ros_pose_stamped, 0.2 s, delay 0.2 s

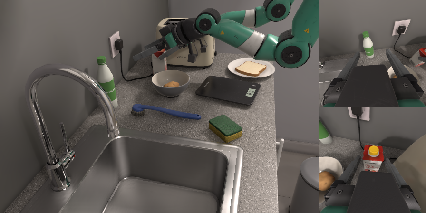R 555 -116 104, 82 12 -55, 15 -99 0, 74. L 535 159 222, 88 -7 -47, -7 -100 0, 80. Base. Camera 193 984 577, 28 -79 -54, -95 -30 -6
right_pose: {position: {x: 0.5548, y: -0.1164, z: 0.1045}, orientation: {x: -0.879, y: -0.064, z: -0.471, w: 0.036}}
right_gripper: {position: 0.0739}
left_pose: {position: {x: 0.5350, y: 0.1586, z: 0.2220}, orientation: {x: 0.856, y: -0.032, z: 0.516, w: 0.019}}
left_gripper: {position: 0.0800}
base: {forward: 0.0000, left: 0.0000, turn_left: 0.000}

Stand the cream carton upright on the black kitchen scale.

right_pose: {position: {x: 0.5864, y: -0.1120, z: 0.0811}, orientation: {x: -0.880, y: -0.064, z: -0.469, w: 0.036}}
right_gripper: {position: 0.0679}
left_pose: {position: {x: 0.5350, y: 0.1586, z: 0.2218}, orientation: {x: 0.856, y: -0.032, z: 0.516, w: 0.019}}
